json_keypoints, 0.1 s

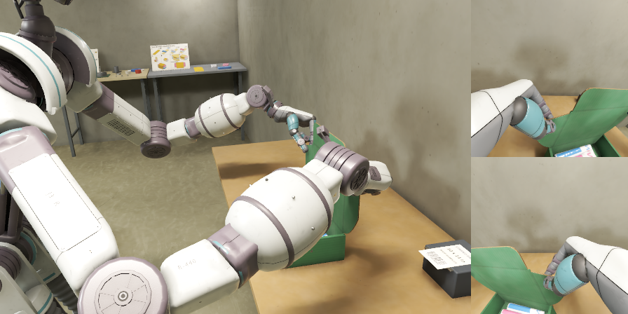R 790 -176 232, 1 71 -70, 100 0 1, 0, tips 23 50 153, 27 67 155, 9 54 87. L 787 164 229, 1 -71 -70, -100 0 -1, 0, tips 21 -48 153, 25 -67 155, 8 -54 92. Base. Camera 385 -996 666, 13 93 -36, 99 -16 -5
{"right": {"points": [789.3, -261.6, 316.7, 779.9, -176.4, 232.2, 799.9, -176.4, 232.3], "thumb": [22.8, 50.4, 152.6], "index": [27.5, 67.1, 155.2], "middle": [8.9, 54.3, 86.8]}, "left": {"points": [785.9, 249.1, 313.7, 777.1, 163.8, 229.1, 797.1, 163.9, 229.4], "thumb": [21.5, -48.2, 153.4], "index": [24.7, -67.3, 154.9], "middle": [8.5, -54.3, 92.1]}, "base": [0.0, 0.0, 0.000]}

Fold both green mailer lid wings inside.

{"right": {"points": [789.4, -261.6, 317.0, 779.9, -176.4, 232.5, 799.9, -176.3, 232.6], "thumb": [24.0, 71.6, 143.7], "index": [28.7, 45.0, 145.3], "middle": [8.9, 54.2, 84.2]}, "left": {"points": [785.8, 248.8, 313.7, 777.0, 163.6, 229.1, 797.0, 163.6, 229.4], "thumb": [24.2, -72.6, 143.7], "index": [28.7, -47.0, 145.4], "middle": [9.0, -54.2, 88.5]}, "base": [0.0, 0.1, 0.000]}
